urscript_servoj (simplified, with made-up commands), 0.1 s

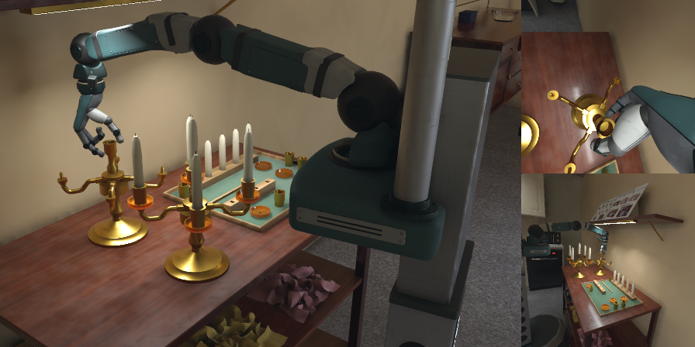R joints 3 70 35 75 -27, 707 -38 1008, -55 -25 -80, 73 33 -60, 30, tips 15 16 124, 15 78 125, 6 44 74. Torso joints 735. Base. Camera -178 981 1503, 38 -83 -40, -90 -43 2
servoj([0.0551, 1.2199, 0.6144, 1.3038, -0.4747])
rq_move(175)
set_thumb([0.015, 0.016, 0.124])
set_index([0.015, 0.078, 0.125])
set_middle([0.006, 0.044, 0.074])
set_torso([0.735])
set_base([0.000, 0.000, 0.0000])

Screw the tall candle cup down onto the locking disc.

servoj([0.0305, 1.1788, 0.6941, 1.2654, -0.9213])
set_index([0.015, 0.077, 0.125])
set_middle([0.006, 0.043, 0.074])
set_base([0.000, 0.000, -0.0001])
